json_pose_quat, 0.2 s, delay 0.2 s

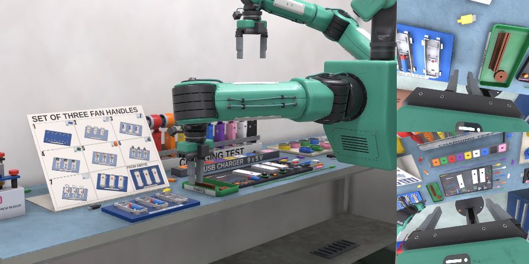R 536 35 1236, 0 0 -100, 0 -100 0, 110. L 438 393 860, -1 1 -100, 1 -100 -1, 22. Base. Camera -766 1496 1255, 73 -67 -15, -68 -73 0
{"right": {"position": [0.536, 0.035, 1.236], "rotation": [0.001, 1.000, 0.000, -0.001], "gripper": 0.110}, "left": {"position": [0.438, 0.393, 0.860], "rotation": [0.003, -1.000, -0.005, 0.004], "gripper": 0.022}, "base": [0.000, 0.000, 0.000]}

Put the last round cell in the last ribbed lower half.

{"right": {"position": [0.536, 0.036, 1.236]}, "left": {"position": [0.446, 0.288, 0.860], "rotation": [0.000, -1.000, -0.005, 0.004]}}
